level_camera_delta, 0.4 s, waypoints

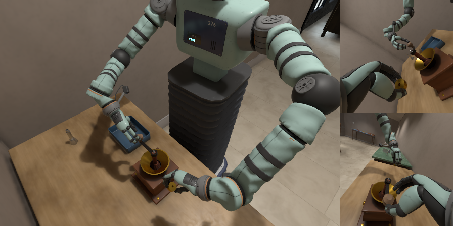R -134 610 485, 46 89 4, 28 -10 -95, 37, tips 13 16 104, 20 66 105, 5 66 105. L 0 619 286, -45 89 6, 77 42 -47, 20, tips 13 -22 104, 20 -55 105, 6 -54 105. Base. Camera 1653, -1 72 70, 100 1 0

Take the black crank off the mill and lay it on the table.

R507514501500499500493t500502500i500497500m500497500 L500500500500500500485t502481494i498513495m500508497 B500500500
